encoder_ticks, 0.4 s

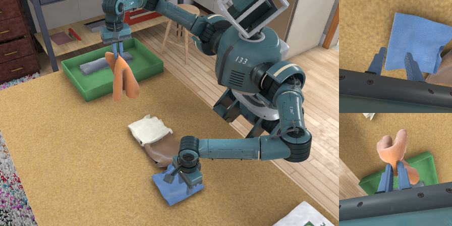R joints 123 45 -100 82 -69 106 -44, 485 -268 279, 0 0 -100, 99 -13 0, 11. L joints 103 51 -110 91 -80 79 38, 501 281 60, -1 -4 -100, 0 -100 4, 40. Torso joints 279. Base. Camera 871 787 999, -37 -62 -69, -86 51 1
3443,2556,911,2985,1265,3254,1553,11,3220,2625,802,3085,1138,2952,2482,40,279,0,0,2048

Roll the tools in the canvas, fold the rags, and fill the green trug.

3444,2581,942,3046,1276,3270,1429,8,3220,2625,802,3086,1137,2951,2482,40,279,0,0,2048
